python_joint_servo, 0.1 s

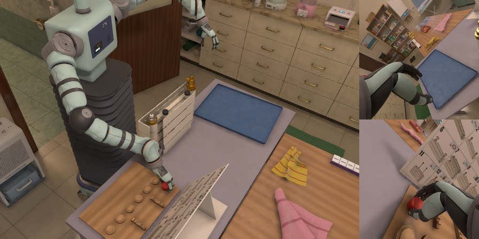R joints 49 50 -79 68 44 -50 99, 544 -359 864, 0 -1 -100, 91 -42 0, 25, tips 14 21 104, 21 58 105, 4 59 105. L joints 71 87 -71 110 91 -58 53, 494 328 1175, 1 0 -100, -98 17 -1, 50, tips 13 -9 105, 20 -71 106, 6 -71 106. Torso joints 405. Base. Camera 821 -1034 1968, -23 68 -69, 93 36 4
right.servo_j([0.847, 0.868, -1.374, 1.179, 0.769, -0.879, 1.732])
right.gripper.move(0.025)
right.move_thumb(0.014, 0.021, 0.104)
right.move_index(0.021, 0.058, 0.105)
right.move_middle(0.004, 0.059, 0.105)
left.servo_j([1.236, 1.527, -1.238, 1.915, 1.597, -1.018, 0.917])
left.gripper.move(0.050)
left.move_thumb(0.013, -0.009, 0.105)
left.move_index(0.020, -0.071, 0.106)
left.move_middle(0.006, -0.071, 0.106)
torso.move(0.405)
base.move(0.000, 0.000, 0.000)

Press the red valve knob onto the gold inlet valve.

right.servo_j([0.848, 0.869, -1.374, 1.179, 0.771, -0.879, 1.730])
right.gripper.move(0.011)
right.move_thumb(0.016, 0.055, 0.089)
right.move_index(0.018, 0.039, 0.099)
right.move_middle(0.004, 0.040, 0.097)
left.move_thumb(0.013, -0.008, 0.105)
